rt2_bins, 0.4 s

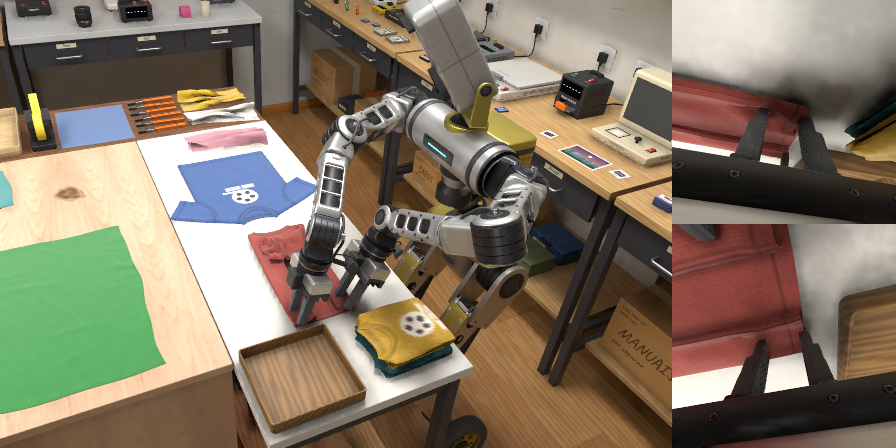R 528 140 879, 25 -1 -97, 2 100 0, 34. L 415 141 881, 47 -1 -88, 2 100 0, 34. Base. Camera 905 961 1767, -39 -71 -58, -89 45 5

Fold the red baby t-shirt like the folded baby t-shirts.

0 128 128 127 128 128 128 176 129 128 125 128 128 128 176 128 128 128
